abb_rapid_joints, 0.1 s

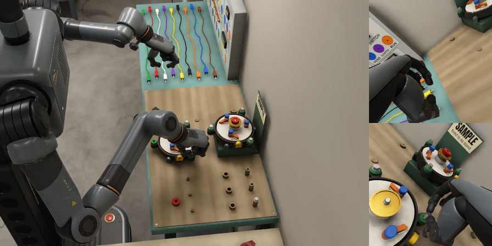R joints 14 30 -46 119 4 -78 47, 494 -61 52, 0 0 -100, 98 19 0, 0, tips 18 32 108, 24 53 109, 6 45 63, -14 43 56. L joints -21 49 -4 142 24 -73 36, 425 300 117, 0 0 -100, -100 -1 0, 9, tips 17 -28 108, 25 -64 109, 6 -44 75, -13 -40 66. Torso joints 725. Base. Camera 367 -922 1148, 7 67 -74, 99 -10 1
T_ROB_R: MoveAbsJ [13.7,29.6,-46.4,118.7,4.1,-78.0,47.2], vmax, fine, tool0;
T_ROB_R: g_MoveTo 0.1;
T_ROB_R: Set_thumb [17.5,32.2,107.6];
T_ROB_R: Set_index [24.4,52.9,109.4];
T_ROB_R: Set_middle [5.6,44.8,63.0];
T_ROB_R: Set_ring [-13.6,42.9,55.9];
T_ROB_L: MoveAbsJ [-20.9,48.9,-4.2,142.2,24.4,-73.1,35.7], vmax, fine, tool0;
T_ROB_L: g_MoveTo 8.8;
T_ROB_L: Set_thumb [17.4,-28.4,107.6];
T_ROB_L: Set_index [25.5,-63.7,108.5];
T_ROB_L: Set_middle [5.6,-43.7,74.8];
T_ROB_L: Set_ring [-13.1,-39.9,66.2];
Set_torso [724.8];
Set_base [0.0,0.0,0.0];

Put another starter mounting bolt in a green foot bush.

T_ROB_R: MoveAbsJ [13.4,29.5,-46.8,117.8,3.5,-76.8,47.3], vmax, fine, tool0;
T_ROB_R: g_MoveTo 0.0;
T_ROB_R: Set_thumb [18.7,39.3,104.6];
T_ROB_R: Set_index [24.4,45.7,104.5];
T_ROB_R: Set_middle [5.6,44.8,62.9];
T_ROB_R: Set_ring [-13.6,42.9,55.8];
T_ROB_L: MoveAbsJ [-20.8,48.9,-4.3,142.1,24.5,-73.1,35.7], vmax, fine, tool0;
T_ROB_L: g_MoveTo 8.5;
T_ROB_L: Set_thumb [17.5,-28.4,107.6];
T_ROB_L: Set_index [25.9,-63.8,108.5];
T_ROB_L: Set_middle [5.6,-43.7,75.0];
T_ROB_L: Set_ring [-13.3,-40.2,65.8];
